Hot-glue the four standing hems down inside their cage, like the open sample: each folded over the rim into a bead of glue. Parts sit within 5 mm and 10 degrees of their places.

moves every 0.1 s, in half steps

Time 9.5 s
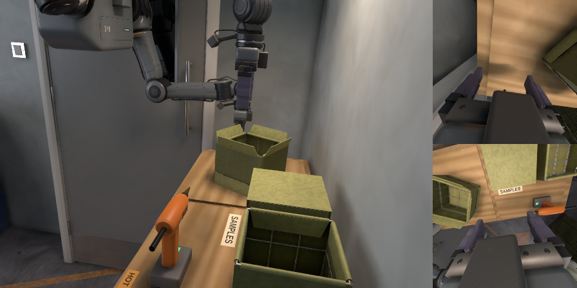C519 R519537439500600500482500402094e453446413 L529601561500600500482500402094e442557583

hold
R500496500 L500496500
R500486500e500486500 L500486500e500486500
R500474500e500472500 L500474500e500472500
R502462500e500462500 L502462500e500462500
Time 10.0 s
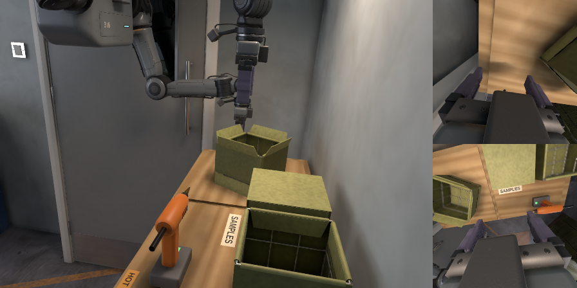C519 R519533439500600500482500402094e453443413 L529597561500600500482500402094e442554583

R500454500e500458500 L500454500e500460500
R500450500e498456500 L500450500e502458500
R500456500e500458500 L500456500e500460500
R500460500e500460500 L500460500e500460500
R500460500e500460500 L500460500e500460500
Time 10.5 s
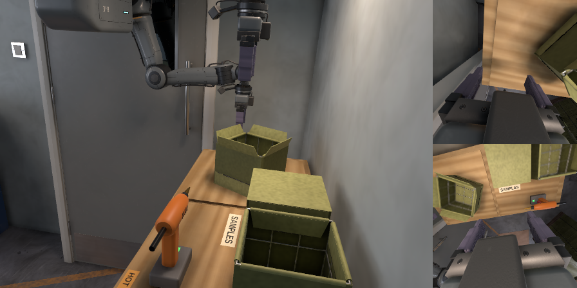C519 R519521439500600500482500402094e453431413 L529585561500600500482500402094e442542583

R500460500e500460500 L500460500e500460500
R500460500e500460500 L500460500e500460500
R500462500e500460500 L500462500e500460500
R500460500e500460500 L500460500e500460500
R500462500e500462500 L500462500e500460500
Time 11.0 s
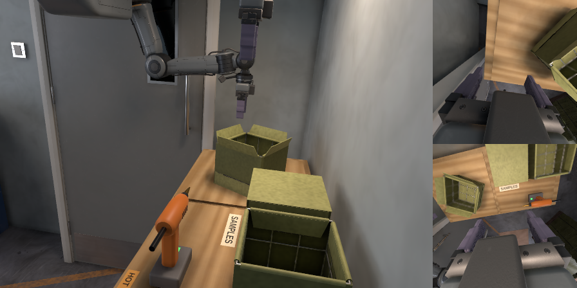C519 R519510439500600500482500402094e453420413 L529574561500600500482500402094e442531583

R500462500e500460500 L500462500e500460500
R500460500e500460500 L500462500e500460500
R500462500e500462500 L500464500e500460500
R500472500e502466500 L500472500e498460500
R500486500e502480500 L500484500e498474500
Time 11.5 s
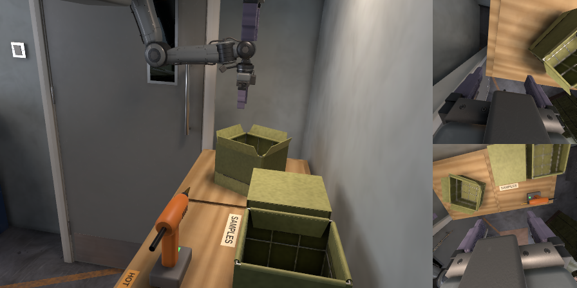C519 R519499439500600500482500402094e453409413 L529564561500600500482500402094e442520583

hold
hold
hold
hold
L500500500
R502500496502500500500 L496500500500502500460
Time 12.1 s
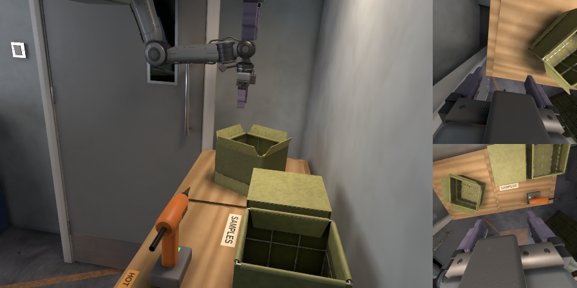C519 R519499439500600500482500402094e453409413 L529564561500600500482500402094e442519583

R507498485508498499500 L490502499500508500460
R512498471516496499500 L480506495500516500460
R519496459526494500500 L469508492498526498500
R523498448532494498500 L461510491498532498460
R524500440534494496500 L457512491498534500466
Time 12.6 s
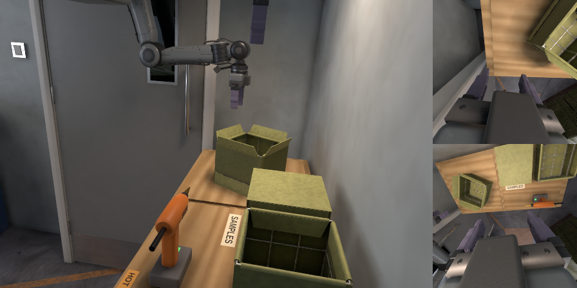C519 R523499430501598519486518403094e450412408 L523565560501600499464499407060e435521583

R522504436536494494500 L455512489498536500500
R518504439536496492500 L455512489498538498500
R512510437535500488500 L455512491500538498500
R510514437533500486500 L455512491500536498500
R504518438531502484500 L457512491498536500500
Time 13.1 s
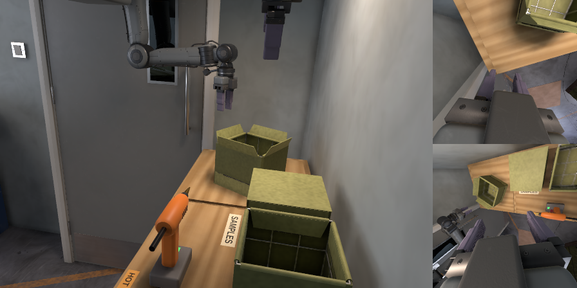C519 R527501413508586550493551414094e449422404 L510569557502600498434499425040e423523583

R498522438531504482500 L457512489498536500500
R490528437531506480500 L455510489498536498500
R484532437528510476500 L453512491498536498500
R476534435524512474500 L455512491498536500500
R470538436522512474500 L457510491498536500500
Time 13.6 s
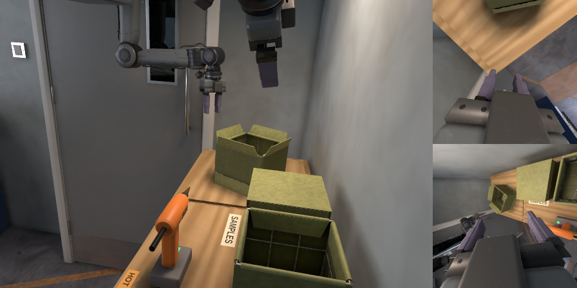C519 R525508397526568569500571430094e442437396 L499572555502600495414499449040e411523582

R462544438520514473500 L457508493500536498500
R452550439518516473500 L458506501500536498500
R444552440514518473500 L458502505500536500500
R442552446510518473500 L460496509502536500500
R434554448506518474500 L461494513502536500500
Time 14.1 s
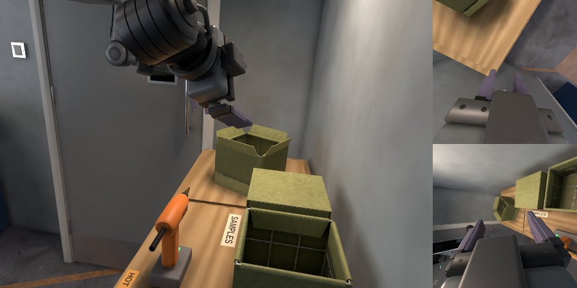C519 R512521380551546573511581442094e424454389 L488573554501600495402500482040e401521583

R433554450502516476500 L461496515502536500500
R431554455499516478500 L461496511502536500500
R429554461497518478500 L463494511504534500500
R427556465495518480500 L463494513504534500500
R428558469491516483500 L463496513502534500500
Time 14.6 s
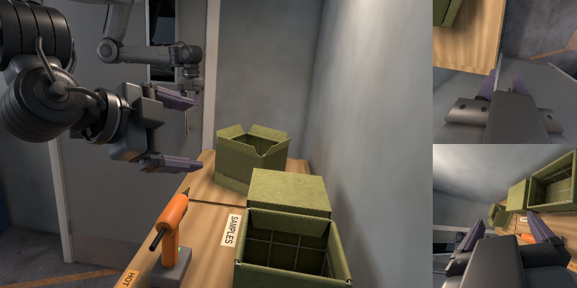C519 R490537367572532562520576438094e405468388 L476571558500600498402500520040e392519585

R428562477487516483500 L465496512500534500500
R429564483483516485500 L463496513502534500500
R429568487479518487500 L463494513502534500500
R434570496475518488500 L465494512502534500500
R440572504471520490500 L467496510502530500500
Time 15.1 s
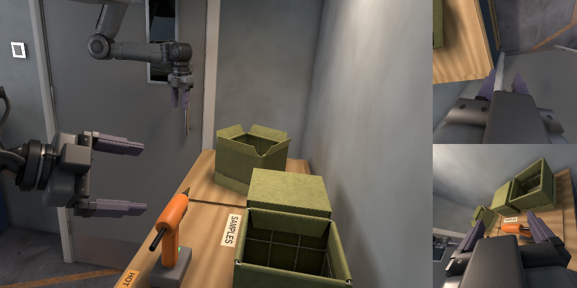C519 R471555363584531544519561423094e387479393 L466570562500600499414500551040e382516585

R451572513469520492500 L476498508502522500500
R459570521470520494500 L486498505502514500500
R474568530470520496500
R482568537470520498500e446546556
R493564545470520498500
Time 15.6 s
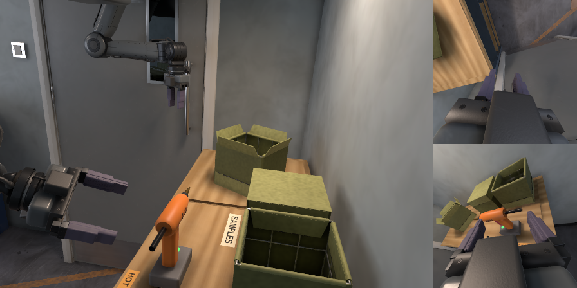C519 R462575370592536518505534406094e368490406 L462570563500600500420500560040e379514587

R499564548470520498500
R505562552472520498500
R512560555474520500500
R516556555474520500500
R517548549478518499500
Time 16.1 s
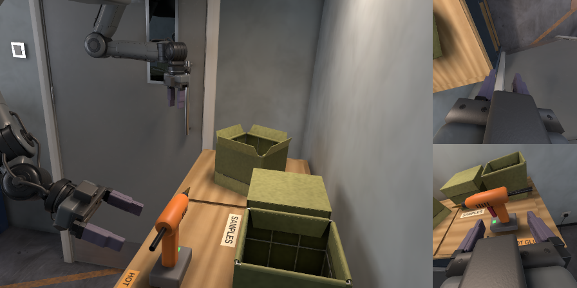C519 R463591384593536490487508401094e363504424 L462570563500600500420500560040e380515587

R513534537486512499500
R507518522490506499500
R502508506
R502502502500502500500
hold
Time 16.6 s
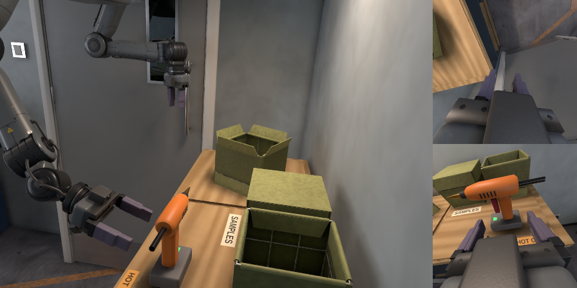C519 R466596390592534481480500402094e365509431 L462570563500600500420500560040e380515587

R500500500
R502502498500500500486
R512504497500498500500
R526510498
R542518495500498500500
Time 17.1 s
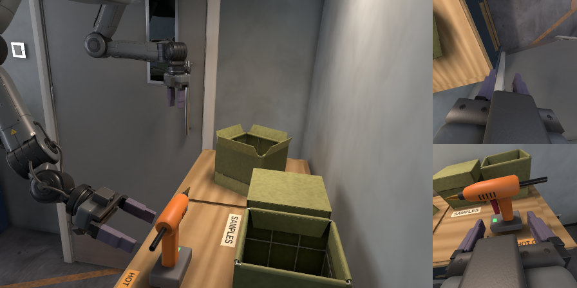C519 R468598389592534482481500402094e368510431 L462570563500600500420500560040e380515587

R554524494500498500500
R556522492500498500500
R552518493
R545518491
R544516493
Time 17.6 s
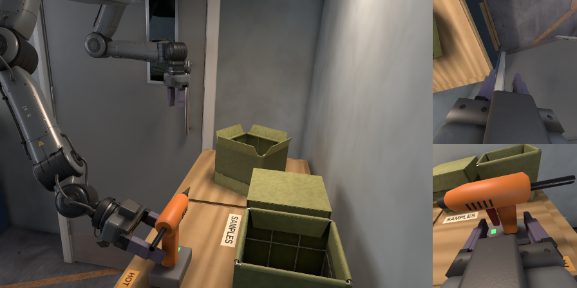C519 R482603387593534483482500402080e386514430 L462570563500600500420500560040e380515587

R542516493
R538516493
R528510494
R516504497
R504504500
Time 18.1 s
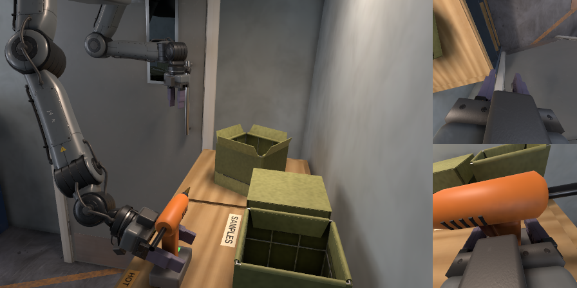C519 R491606386593534483482500402080e401514430 L462570563500600500420500560040e380515587

hold
hold
R500500498500500500472
hold
hold
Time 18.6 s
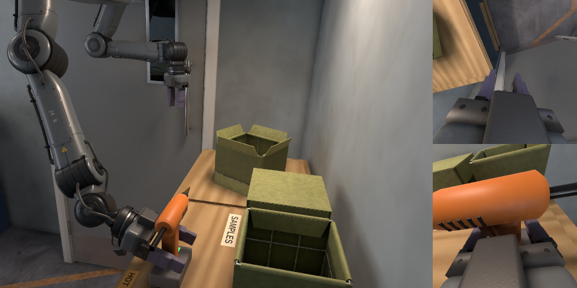C519 R491607386593534483482500402080e401514430 L462570563500600500420500560040e380515587

hold
hold
hold
hold
hold
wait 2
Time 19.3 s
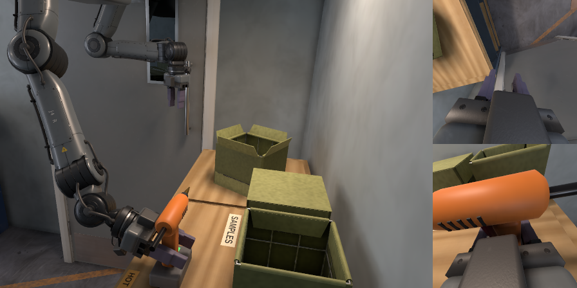C519 R491607385593534483482500402054e401514430 L462570563500600500420500560040e380515587

R500490502
R500478502
R500456502496498500500
R503434510494494500500
R504420528488488501500
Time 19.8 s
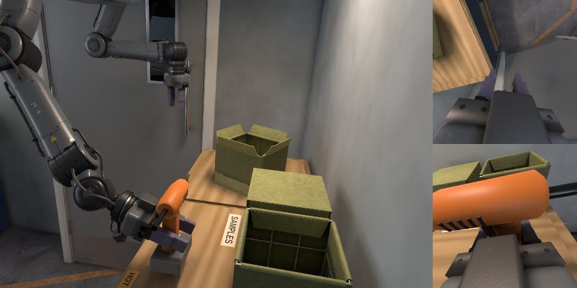C519 R491596388593534485485496401054e388513428 L462570563500600500420500560040e380515587

R507412544482482499500
R510408555478480497500
R510408559476478498500
R510410561476478498500
R510410559476478498500
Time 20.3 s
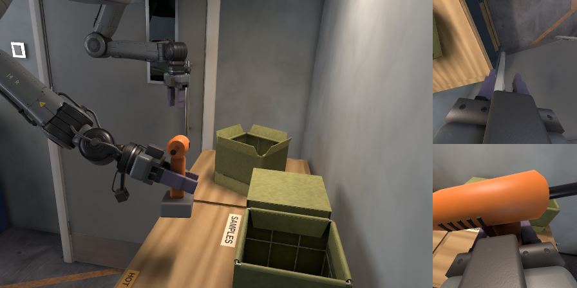C519 R493572403595532496504474403054e369504421 L462570563500600500420500560040e380514587

R510414561476476498500
R508422564476476498500e481460461
R509440572478478493500e492472472
R511458577477478491500e499488488
R512472585475476490500
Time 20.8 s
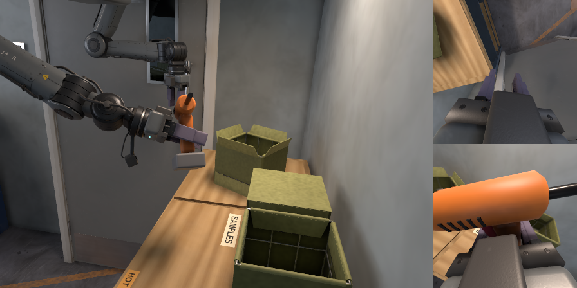C519 R496556423595528509522452415054e364496414 L462570563500600500420500560040e380514587

R512476585475476488500
R510480586477476487500
R510480588477476487500
R510480588475476488500
R510482586475476490500
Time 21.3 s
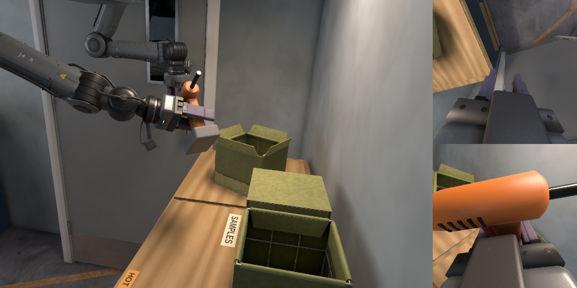C519 R499550447594521525533430436054e367498414 L462570563500600500420500560040e380514587

R510480586475476490500
R510480586475476488500
R508480588479476485500
R508482586481476485500
R508480586481476483500
